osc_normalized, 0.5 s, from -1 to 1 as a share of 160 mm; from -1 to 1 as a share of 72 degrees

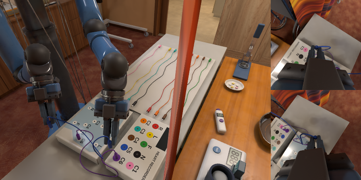R 565 -216 195, 52 -28 -81, -49 -87 0, 12. L 772 -105 206, 39 -44 -81, -76 -66 -1, 12. Base. Camera 1061 -246 677, -58 48 -66, 65 76 -1

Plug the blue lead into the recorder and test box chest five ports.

[-0.087, 0.467, -0.219, 0.006, 0.014, -0.003, 1.00, -0.180, 0.366, -0.225, 0.002, 0.006, -0.003, 1.00, 0.000, 0.000, 0.000]
